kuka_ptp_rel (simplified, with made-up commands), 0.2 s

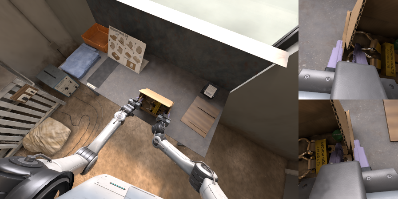R joints 20 5 -85 58 51 -47 56, 477 -37 912, 78 -15 -61, -21 -98 -3, 26. L joints -5 7 -9 74 -4 -15 7, 523 209 912, 78 -14 -61, -16 -99 3, 26. Torso joints 700. Base. Camera 213 19 1807, 34 12 -93, 34 -94 0

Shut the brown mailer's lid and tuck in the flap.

R: PTP_REL {A1 -0.12, A2 0.29, A3 0.05, A4 0.67, A5 0.11, A6 -0.13, A7 -0.14}
L: PTP_REL {A1 -0.36, A2 0.10, A3 0.07, A4 0.60, A5 -0.05, A6 -0.24, A7 0.06}
